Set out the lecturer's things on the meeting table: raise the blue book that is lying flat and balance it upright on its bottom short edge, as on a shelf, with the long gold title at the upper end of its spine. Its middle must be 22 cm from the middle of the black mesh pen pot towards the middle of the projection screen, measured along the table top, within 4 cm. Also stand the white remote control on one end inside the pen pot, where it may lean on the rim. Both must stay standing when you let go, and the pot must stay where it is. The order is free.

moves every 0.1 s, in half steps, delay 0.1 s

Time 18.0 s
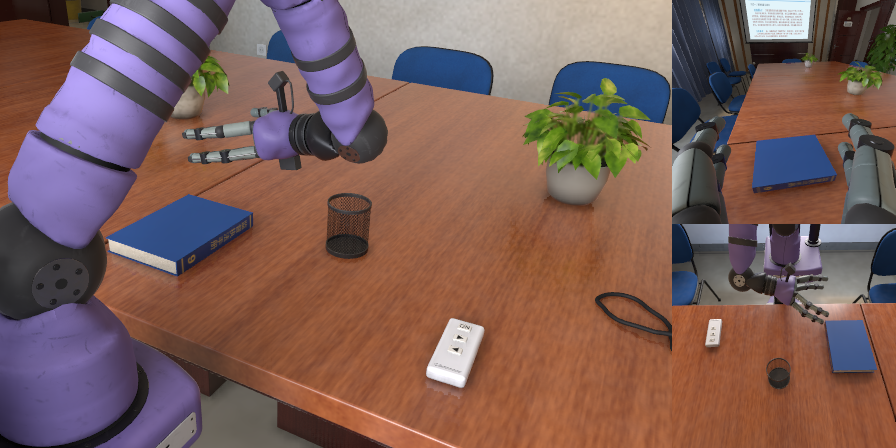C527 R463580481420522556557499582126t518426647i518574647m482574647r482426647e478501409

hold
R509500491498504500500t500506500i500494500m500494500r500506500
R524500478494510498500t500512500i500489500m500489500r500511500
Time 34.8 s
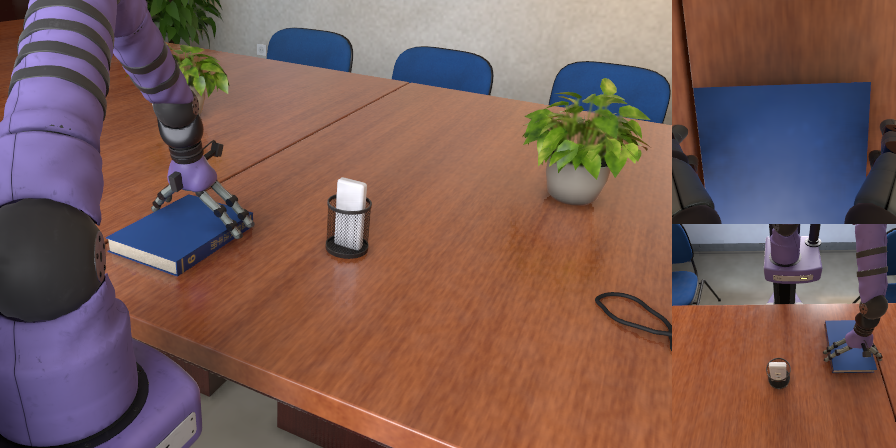C527 R442638519510598518589500454126t518399627i518602629m482600630r482398629e426521447

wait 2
Rt500503502i500497502m500497502r500503502
Rt500505505i500494504m500494504r500506504
Rt500505504i500494504r500506504
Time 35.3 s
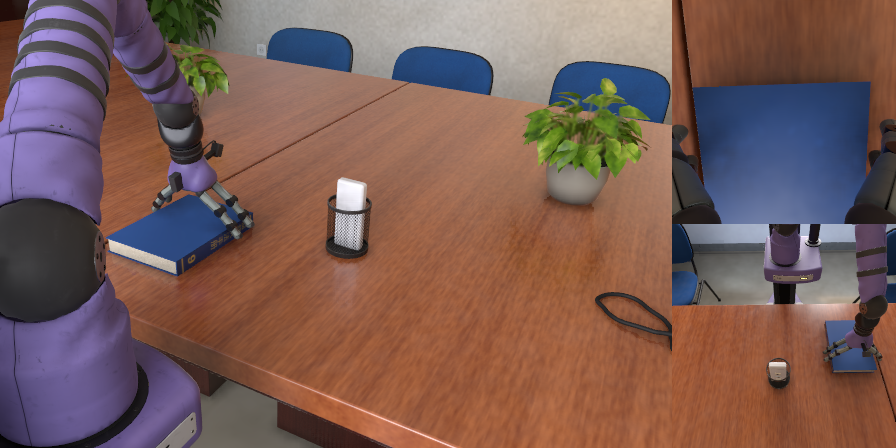C527 R442638519510598519589500454126t518399627i518601629m482599631r482399629e426521447

Rt500504503i500494503m500495503r500506503
Rt500507506i500495503m500496502r500505503
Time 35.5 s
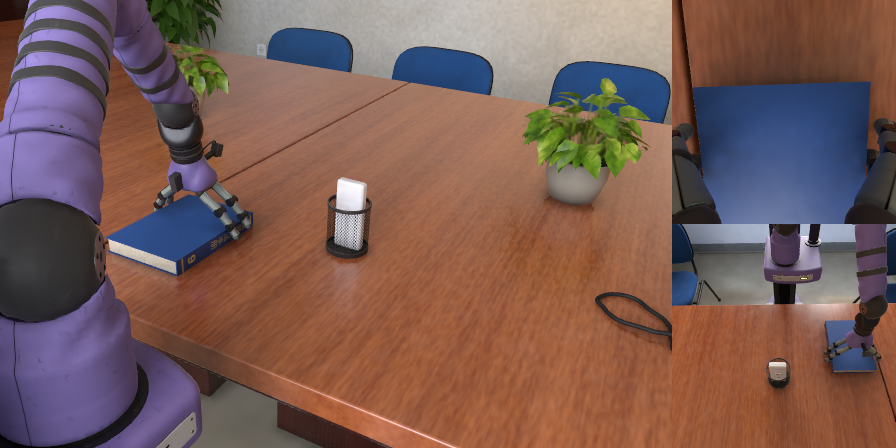C527 R442638519510598519589500454126t518404631i518596633m482595634r482404632e426521447

Rt500505504i500495503m500496502r500505503
Rt500505505i500495504m500502499r500499500
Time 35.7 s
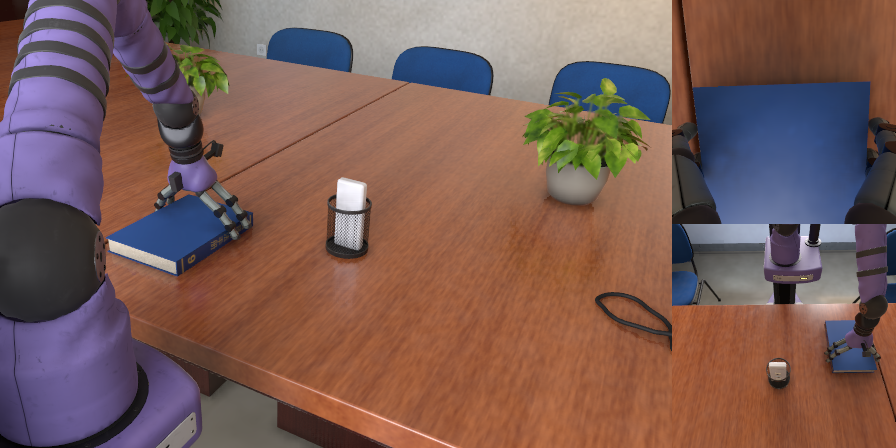C527 R442638519510598518589500454126t518406633i518593634m482593634r482406633e426521447

Rt500506504
Rt500501500i500494504
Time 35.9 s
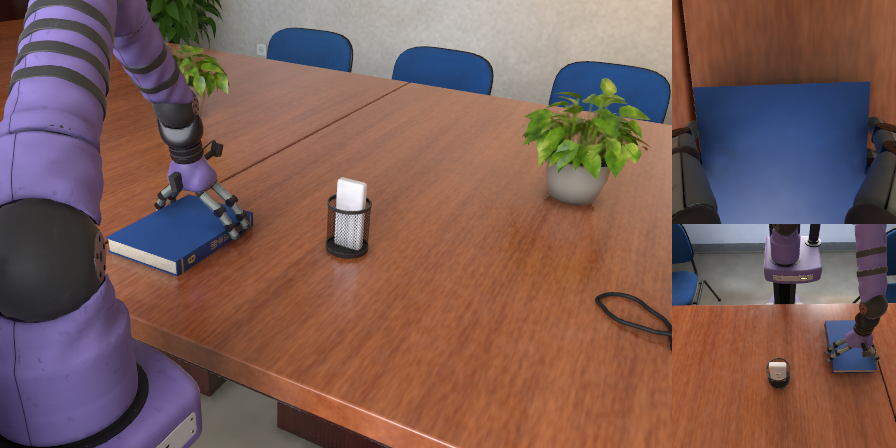C527 R442638519510598519589500454126t518409636i518591636m482593634r482406634e426521447

Rt500507503i500490505m500492505r500508505
Rt500517508i500474511m500476512r500524512
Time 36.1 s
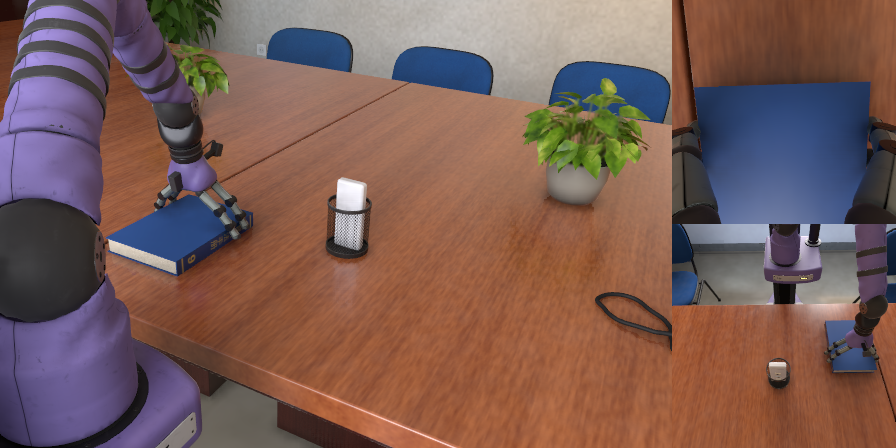C527 R442638519510598519589500454126t518410636i518590637m482595633r482405633e426521447

Rt500528511i500458512m500461514r500539515
R500498500t500531511i500454512m500460513r500541514
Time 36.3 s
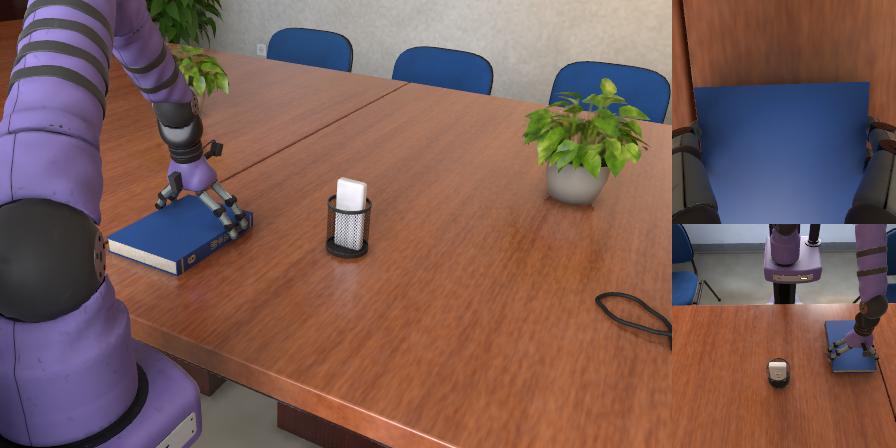C527 R442638519510598519589500454126t518412637i518588638m482590636r482409636e426521446

R500488500504500498500r500539513
R502472500508498497500m500463512
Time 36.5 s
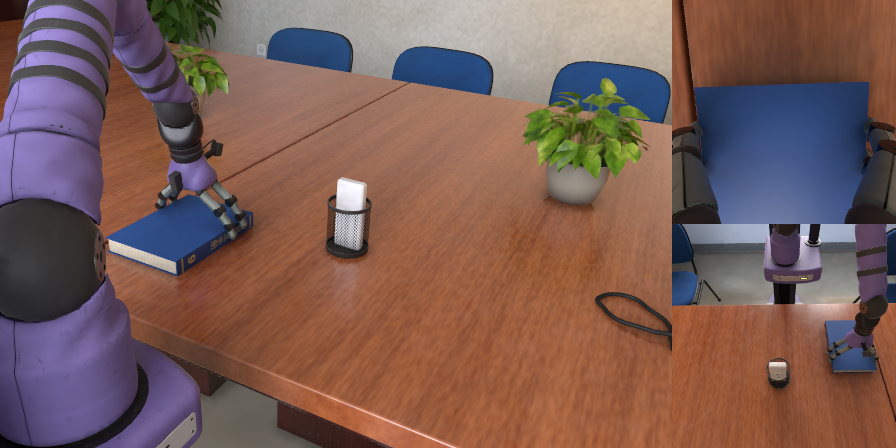C527 R442638519510598519589500454126t518413638i518587638m482588637r482411636e426521446

R504450502518496495500
R508438503527496492500r500537512
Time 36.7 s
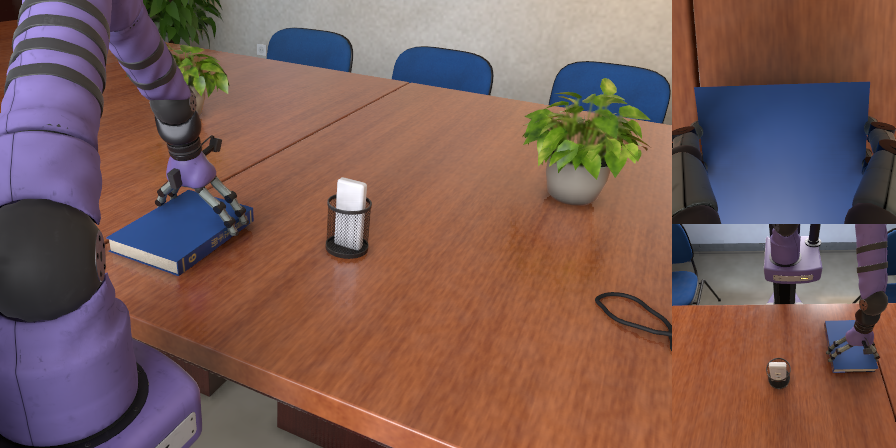C527 R443635519511597523589501455126t518413638i518587638m482588637r482411636e425519445

R510428503529496490500
R514426503531494490500
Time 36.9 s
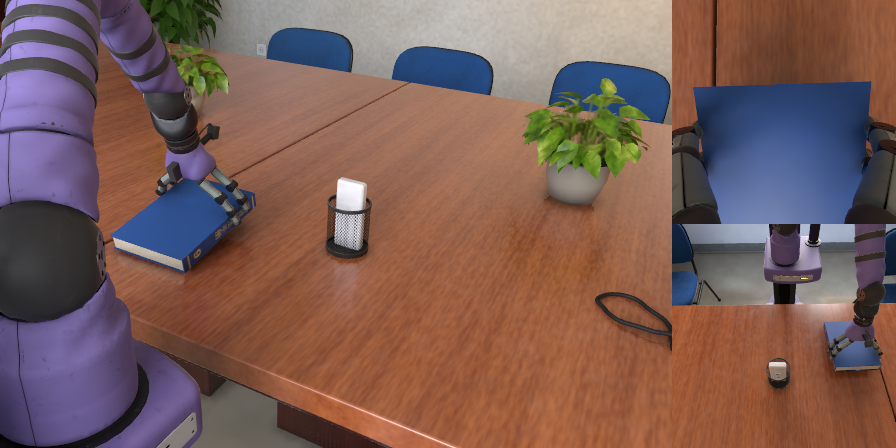C527 R444626520515591538590503457126t518413638i518587638m482588637r482411636e423511437

R518432505533494489500
R518438505533496489500
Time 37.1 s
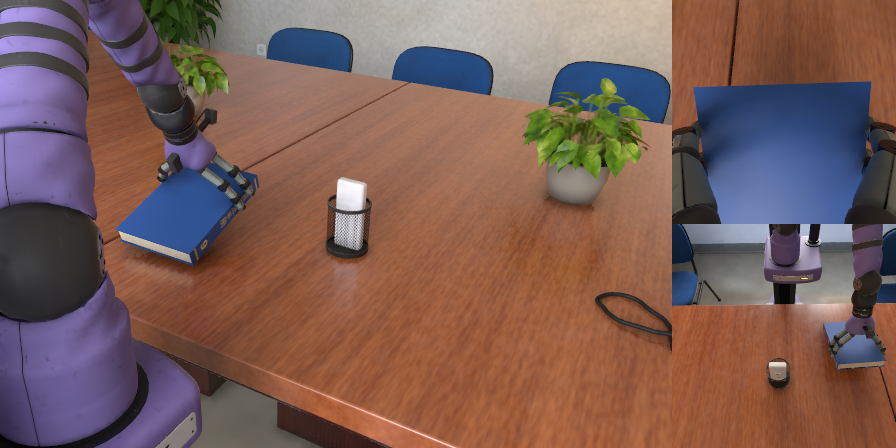C527 R446620521517587547591504459126t518413638i518587638m482588637r482411636e422508434

R515442507531496490500
R519444508531496490500
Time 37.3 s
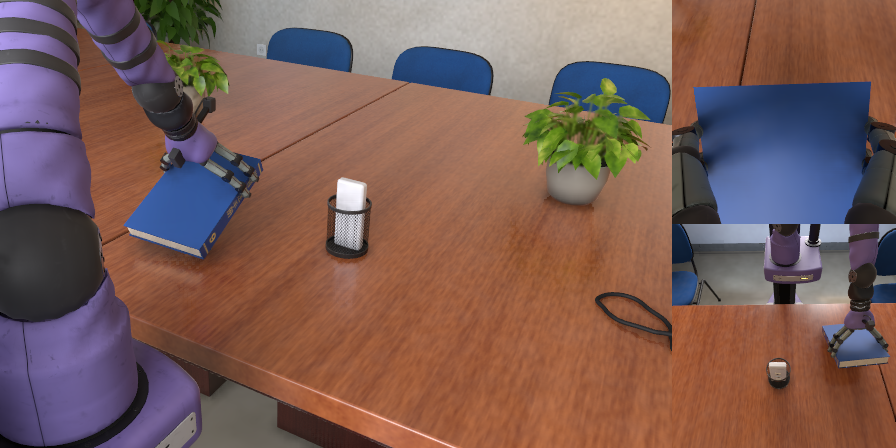C527 R447613522520579558592505461126t518413638i518587638m482588637r482411636e420505430

R521450508531494488500
R521454508533494489500m500464512r500535512e487496491
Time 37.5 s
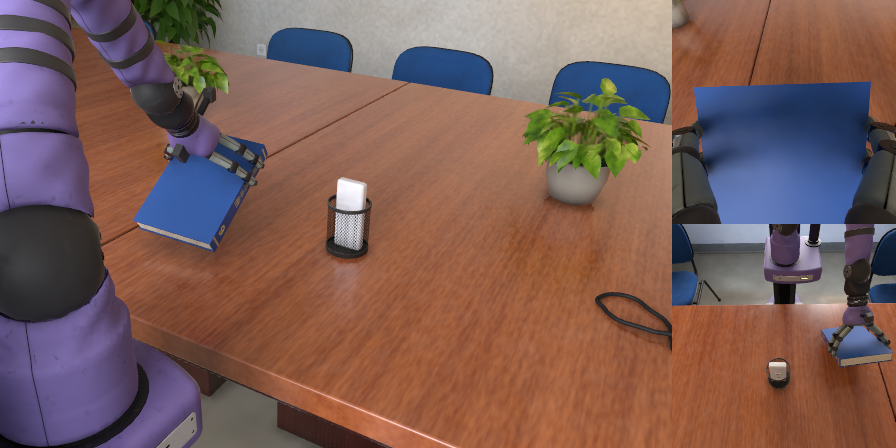C527 R450608523522570568593506464126t518413638i518587638m482588637r482411636e419503427

R521460510533496489500e486502499
R519464510533496489500e493508507
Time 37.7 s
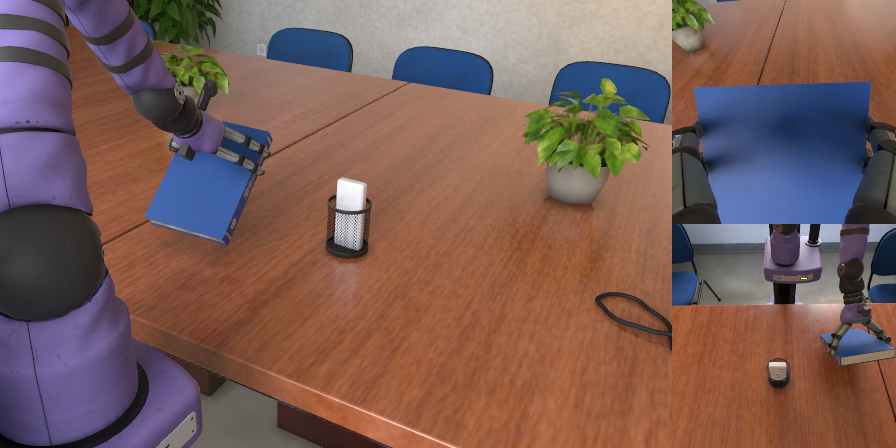C527 R452603525523559578594506467126t518413638i518587638m482588637r482411636e418503426

R523468510531494490500e497514514
R523470510533494491500e498520522
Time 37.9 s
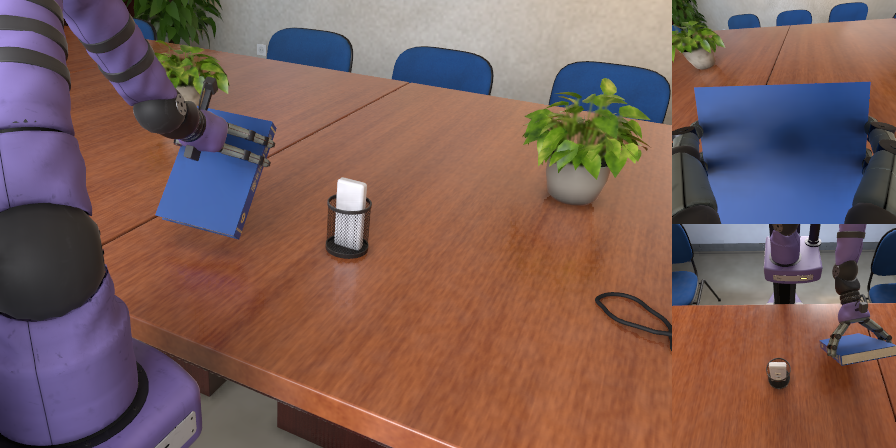C527 R455599526524547585595506470126t518413638i518587638m482588637r482411636e417503427

R521474510533496489500
R521480512533496489500
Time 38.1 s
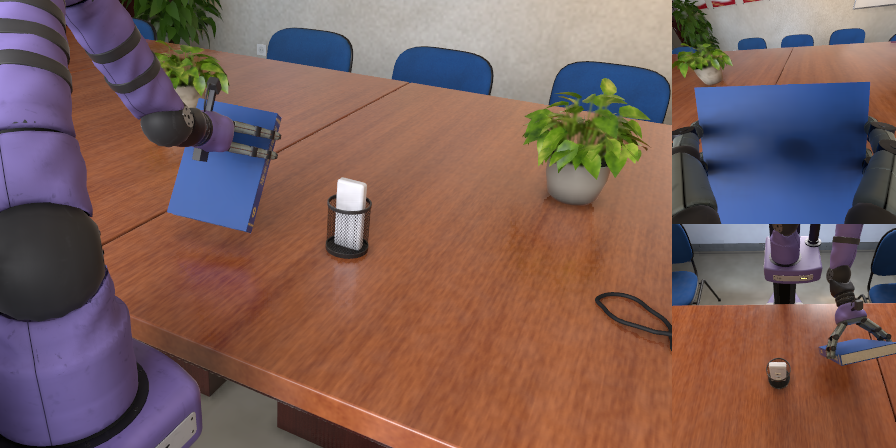C527 R457596528524535591596506473126t518413638i518587638m482588636r482411636e416506429

R519486510533494489500
R519490510533494489500
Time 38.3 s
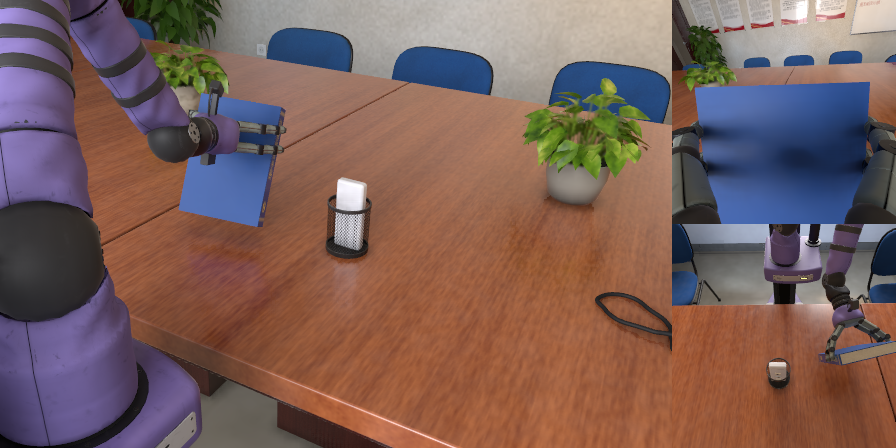C527 R460594529523519596597505476126t518413638i518587638m482588636r482411636e416512436

R517492509535494489500
R517496511535496491500t500531510i500454511r500534512
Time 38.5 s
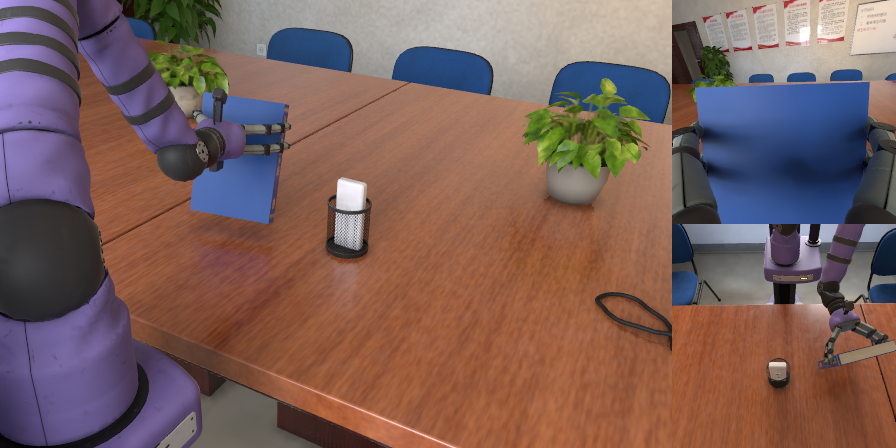C527 R462593530522508597597504478126t518413638i518587638m482588636r482411636e416515439

R515500509531496490500e500570550
R514500505529496490500
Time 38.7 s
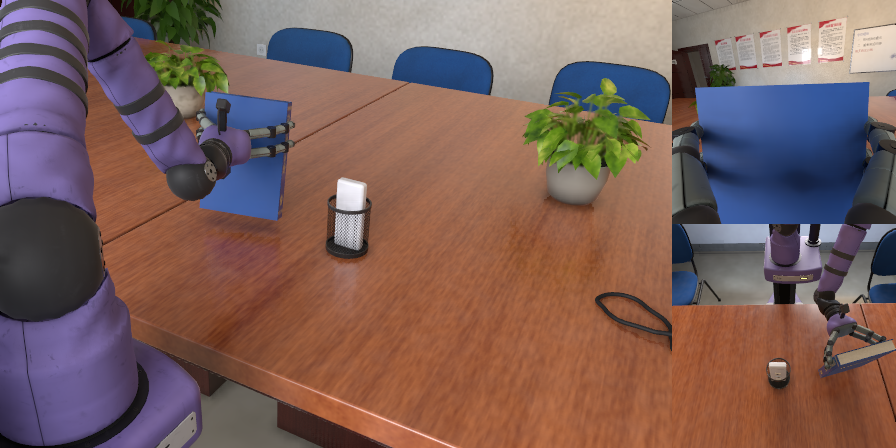C527 R464593532521495598598503480126t518413638i518587638m482588636r482411636e417522445

R510502505523496492500
R508502503517496493500
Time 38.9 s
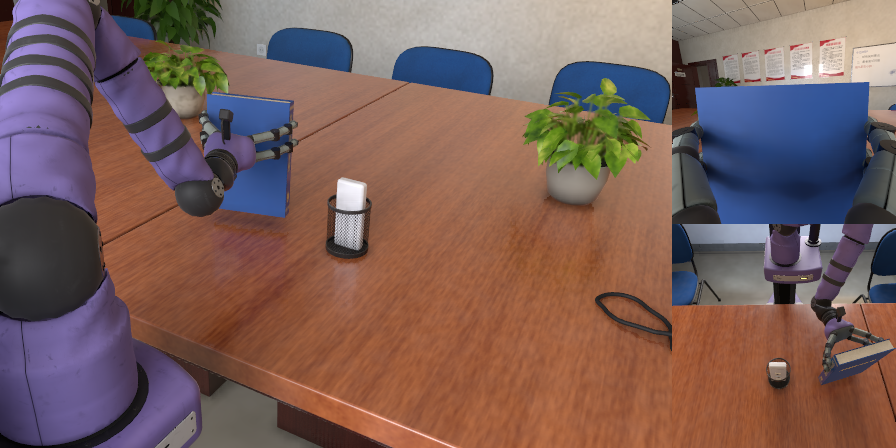C527 R465593532518485597598501482126t518413638i518587638m482588636r482411636e416530450

R504500500510498497500
hold
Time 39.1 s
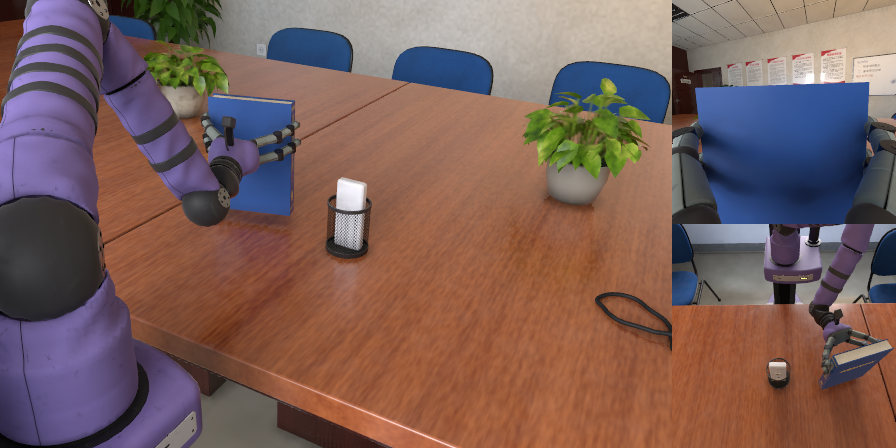C527 R466594533517479596599500483126t518413638i518587638m482588636r482411636e418534453

hold
hold
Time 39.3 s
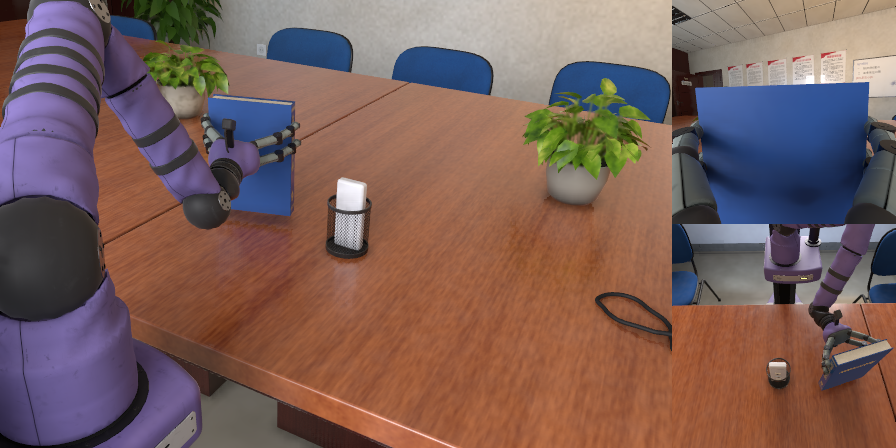C527 R466594533517478596599500483126t518413638i518587638m482588636r482411636e418535454

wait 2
R500494498
hold
Rt501532511i500453512m500465512r500533512
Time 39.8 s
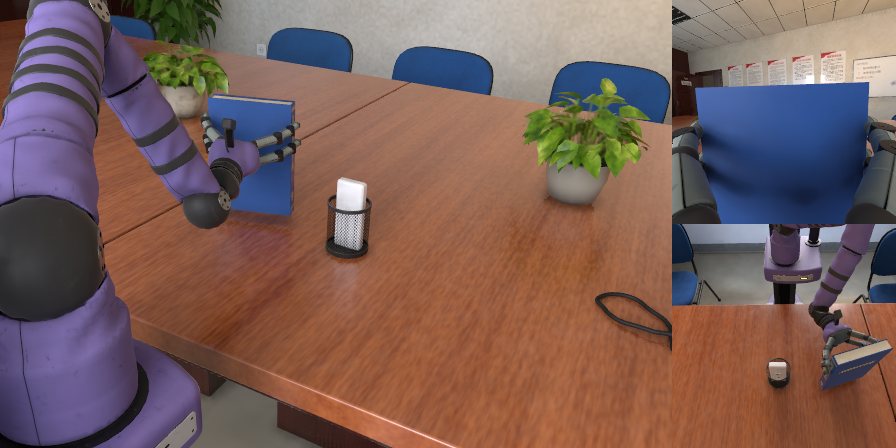C527 R466594532517478596599500483126t518413638i518587638m482588636r482411636e418535454

hold
hold
R500510500
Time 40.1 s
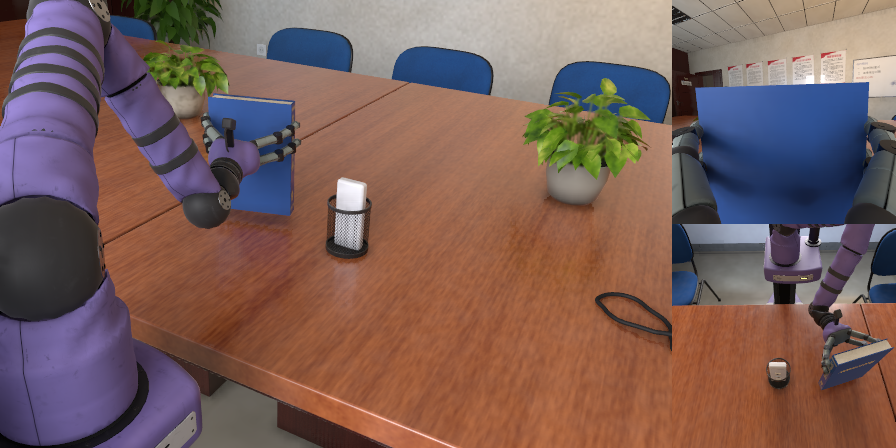C527 R466594532517478596599500483126t518413638i518587638m482588636r482411636e418535454

R500522500
R500526500
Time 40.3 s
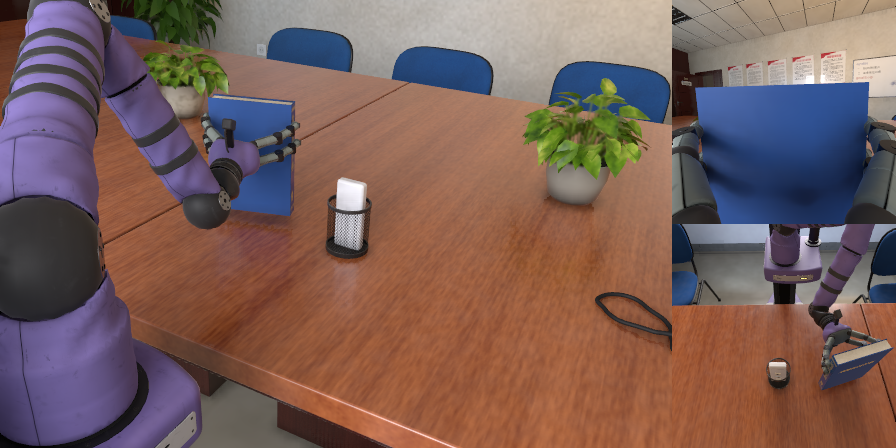C527 R466596532517478596599500483126t518413638i518587638m482588636r482411636e418538455

R500520498502502500500
hold
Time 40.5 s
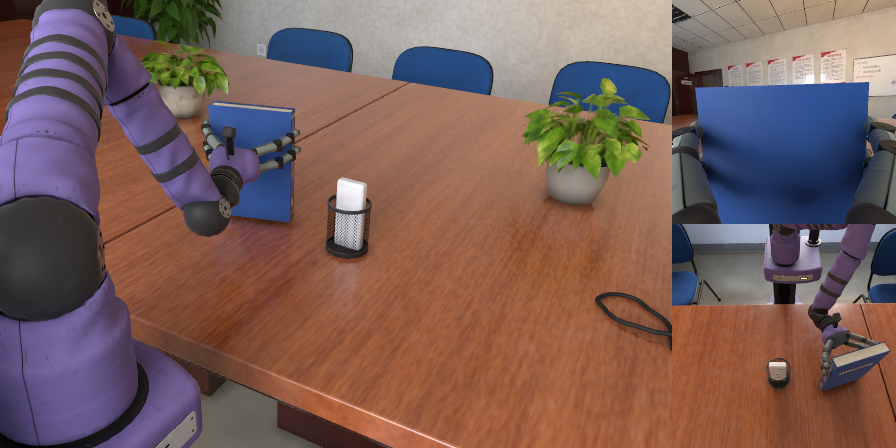C527 R466598533517478596599500483126t518413638i518587638m482588636r482411636e418539456

hold
hold
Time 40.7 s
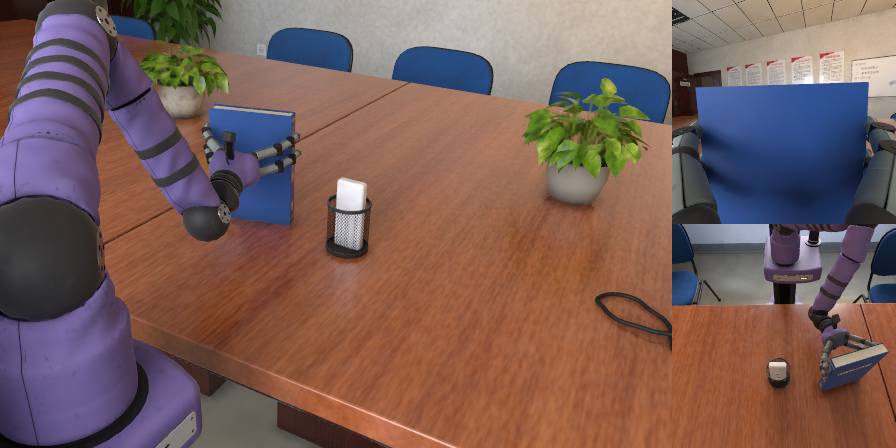C527 R466599532517478596598501482126t519413638i518587638m482588636r482411636e419540456

R500496500
hold
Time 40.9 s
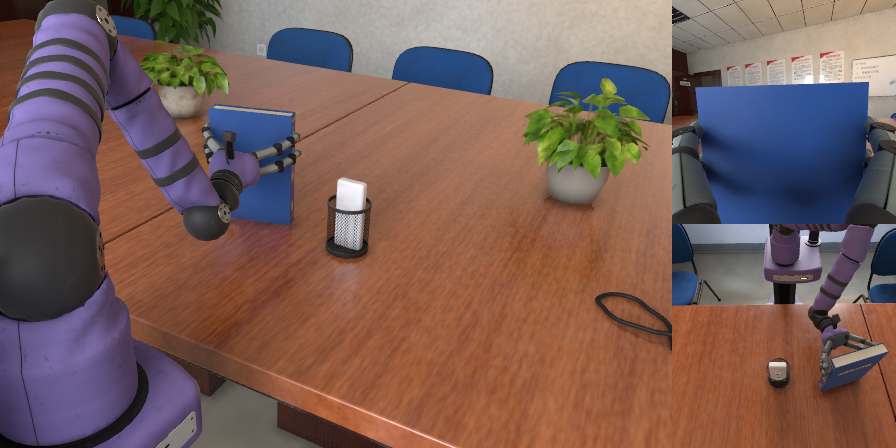C527 R466599532517478596598501482126t519413638i518587638m482588636r482411636e419540456

hold
hold
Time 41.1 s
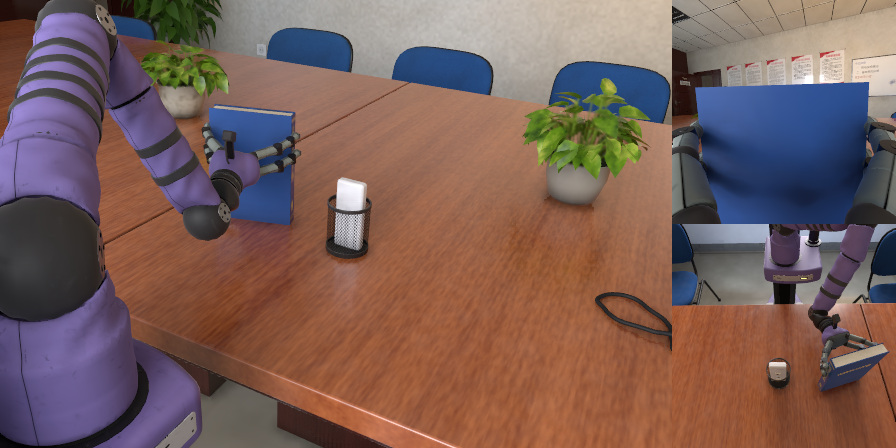C527 R466599532517478596598501482126t518413638i518587638m482588636r482411636e419540456

R500496500500500500500t500533511m500466512r500532512
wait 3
R500498498t501523509i500467511m500477510r500522510
Rt500506503i500491505m500493504r500506504
Rt500499500i500501500m500501500r500499500
Rt500499499i500501499m500501500r500499500
Rt500499499i500501499m500501500r500499500
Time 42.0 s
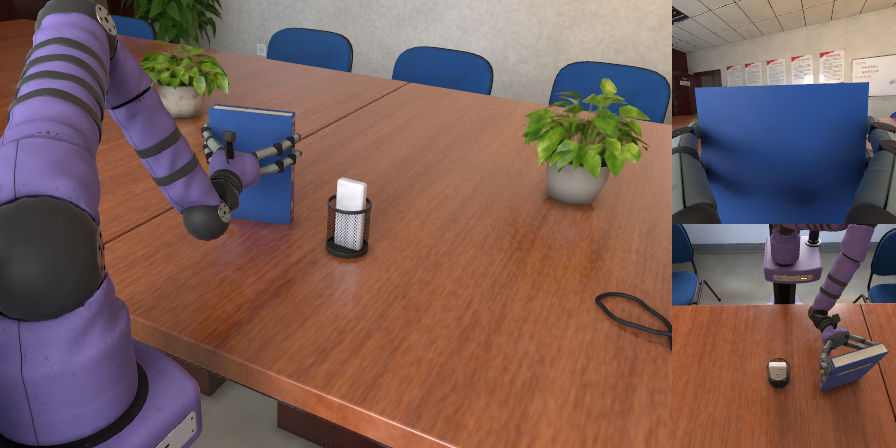C527 R466599532518478596598501482126t518410637i518589637m482591635r482408634e419540456

R500500500t500499499i500501499m500501500r500499500
Rt500493493i500507496m500506497r500494497
Rt500488489i500512492m500510493r500491494
